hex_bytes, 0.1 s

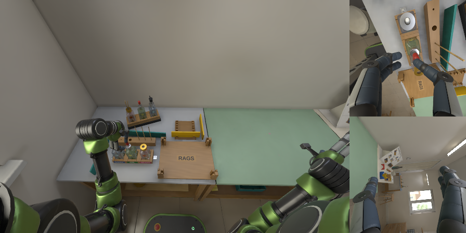R 633 462 264, 81 -4 59, -3 -100 -2, 126, tips 0 -75 146, 12 74 147, -12 74 147. L -264 604 350, 1 100 2, 36 -2 93, 24, tips 0 20 144, 12 -21 146, -12 -21 146. Base. Camera 806, 0 75 66, 100 0 0

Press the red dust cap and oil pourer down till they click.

8008008008008008000008008008008008008008008008007FE7F7807800800800CAE800800800800800800800800800800800800
